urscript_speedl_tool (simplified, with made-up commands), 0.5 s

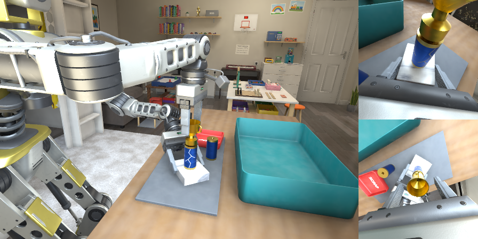R 40 215 564, 0 100 0, -42 0 -91, 79. L 36 355 576, 31 56 -77, -92 -1 -38, 80. Base. Camera 384, 1 33 94, 100 -2 0

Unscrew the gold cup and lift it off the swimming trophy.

right: speedl(in_tool([0.000, -0.001, 0.000, 0.01, 0.00, -0.17]), a=5)
right: rq_move(161)
left: speedl(in_tool([0.000, 0.000, 0.000, 0.00, 0.00, 0.00]), a=5)
left: rq_move(94)
set_base([0.000, 0.000, 0.000])
